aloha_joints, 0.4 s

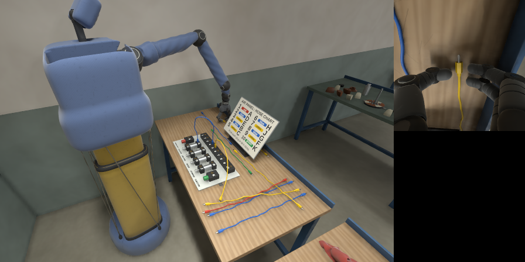R joints -48 105 -67 86 26 13 -160, 8 -975 864, -1 1 -100, -13 -99 -1, 29, tips 0 -26 159, 15 25 160, -15 25 160. Torso joints 923. Base. Camera -1199 85 1847, 70 -43 -57, -54 -84 -2
[-0.843, 1.826, -1.164, 1.503, 0.451, 0.230, -2.794, 0.19, 0.000, -0.026, 0.159, 0.015, 0.025, 0.160, -0.015, 0.025, 0.160, 0.923, 0.000, 0.000, 0.000]

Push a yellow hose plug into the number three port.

[-0.843, 1.807, -1.139, 1.491, 0.423, 0.224, -2.805, 0.19, 0.000, -0.027, 0.158, 0.015, 0.025, 0.160, -0.015, 0.025, 0.160, 0.923, 0.000, 0.000, 0.000]
